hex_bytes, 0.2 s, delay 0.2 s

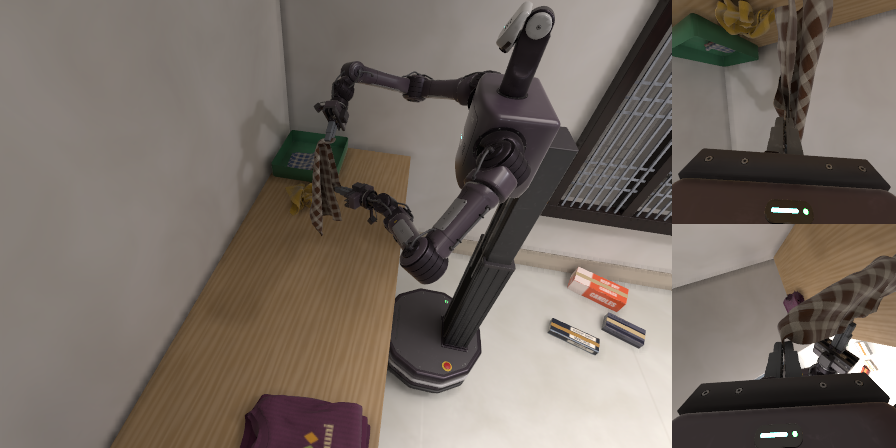R -11 631 1049, -23 44 -87, 36 87 34, 3. L 30 806 992, -73 22 65, -68 -10 -73, 2. Base. Camera 1145, 2 70 71, 100 -2 0

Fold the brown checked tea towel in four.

89490279E8A784391FC347F087373680A88D904FFF800800800
